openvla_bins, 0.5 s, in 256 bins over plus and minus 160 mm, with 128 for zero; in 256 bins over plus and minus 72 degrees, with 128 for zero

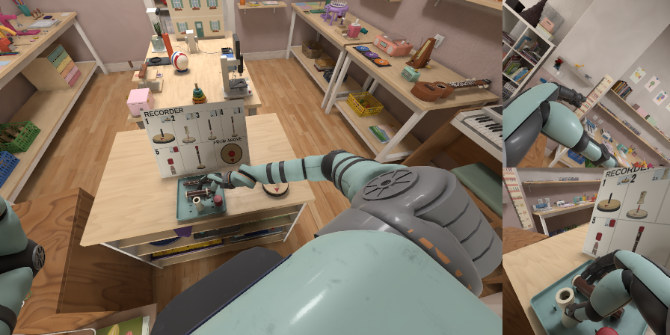R -188 98 707, -62 75 24, -60 -65 48, 42, tips 13 12 104, 18 66 105, 3 66 105. L -496 -157 152, -60 -65 46, 80 -44 41, 81, tips 13 10 103, 18 -89 104, 3 -89 105. Base. Head -33 52. Camera 1498, 1 -60 -80

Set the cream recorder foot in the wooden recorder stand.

112 158 146 128 128 128 106 128 132 128 128 124 128 128 124 128 128 128 128 128 128 128 255 128 128 128 128 128 128 128 128 128 128 128 128 128 128
